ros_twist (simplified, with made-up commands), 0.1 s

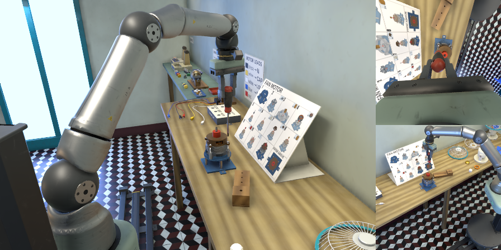R 594 -266 300, 0 0 -100, -59 80 0, 31. Base. Camera -439 -409 610, 89 25 -38, 25 -97 -7

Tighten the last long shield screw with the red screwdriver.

twist: {linear: {x: 0.008, y: -0.005, z: -0.008}, angular: {x: 0.00, y: 0.00, z: 1.88}}
gripper: {position: 0.022}
cmd_vel: {linear: {x: 0.000, y: 0.000}, angular: {z: 0.00}}
